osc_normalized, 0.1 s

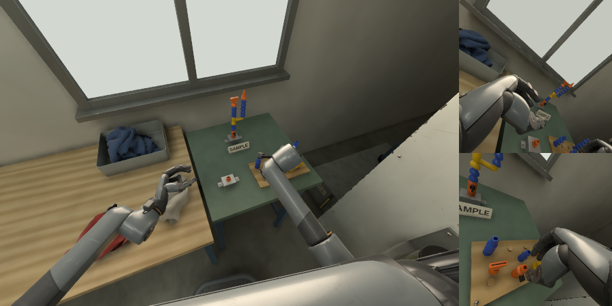R 533 -311 909, 4 -5 -100, 81 -58 6, 29, tips 17 24 123, 26 69 125, 6 69 124, -13 40 67. L 488 68 995, 34 -92 -18, -94 -35 0, 33, tips 17 -22 124, 26 -72 125, 6 -72 125, -13 -40 67. Base. Head -10 51. Camera 125 -13 1542, 62 -11 -78, -17 -98 0

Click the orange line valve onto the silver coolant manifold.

[0.005, 0.002, -0.057, 0.000, 0.000, 0.000, 0.39, 0.000, 0.000, 0.000, 0.000, 0.000, 0.000, 0.000, 0.000, 0.000, 0.000, 0.000, 0.000, 0.000, 0.000, 0.000, 0.000, 0.000, 0.000, 0.31, 0.000, 0.000, 0.000, 0.000, 0.000, 0.000, 0.000, 0.000, 0.000, 0.000, 0.000, 0.000, 0.000, 0.000, 0.000, 0.000, 0.000]
